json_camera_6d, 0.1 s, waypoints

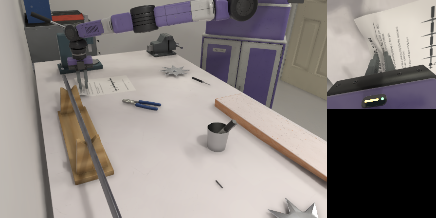R -393 -113 1332, -1 88 47, 95 -14 29, 17. Camera 541, 1 -88 -47
{"arm": {"position": [-0.393, -0.113, 1.332], "rotation": [-0.321, -0.446, 0.835, 0.947, -0.142, 0.289], "gripper": 0.017}}

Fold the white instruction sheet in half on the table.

{"arm": {"position": [-0.388, -0.111, 1.335], "rotation": [-0.323, -0.449, 0.833, 0.946, -0.143, 0.290], "gripper": 0.008}}
